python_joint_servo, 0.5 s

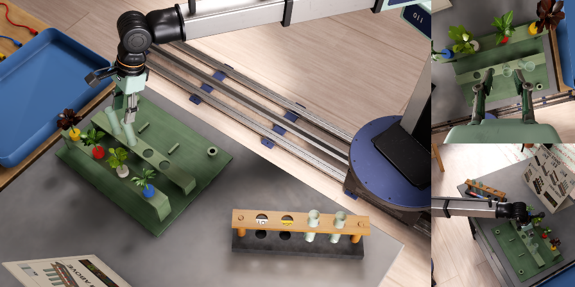R joints 16 93 205 211 8 -74 158, 971 -230 191, 35 3 -94, 9 -100 0, 44. Torso joints 690. Base. Camera 1137 563 1164, -26 -50 -83, -85 53 -5
arm.servo_j([0.275, 1.622, 0.205, 0.211, 0.133, -1.291, 2.760])
arm.gripper.move(0.044)
torso.move(0.690)
base.move(0.000, 0.000, 0.000)

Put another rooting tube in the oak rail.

arm.servo_j([0.281, 1.599, 0.207, 0.213, 0.127, -1.258, 2.777])
